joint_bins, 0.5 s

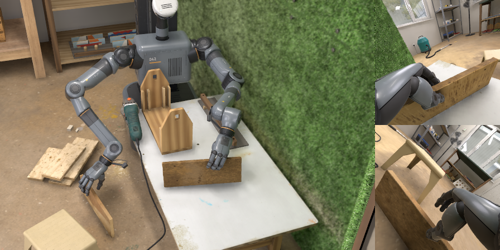R joints 37 70 -78 97 14 -77 119, 559 -449 153, 7 -29 -95, 57 -78 28, 58, tips 17 9 124, 27 84 125, 6 82 125, -16 82 121. L joints 71 31 -47 58 72 -50 22, 797 48 413, 4 -38 -92, -95 29 -16, 10, tips 17 -32 124, 25 -58 124, 6 -57 124, -13 -56 121. Torso joints 26. Base. Camera 2218 -427 1711, -78 20 -59, 24 97 1

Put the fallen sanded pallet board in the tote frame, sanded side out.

143 111 141 103 183 114 98 126 127 128 128 128 125 128 128 127 128 128 127 128 128 128 128 128 128 128 128 0 128 128 128 128 128 128 128 128 128 128 128 128 128 128 128 128
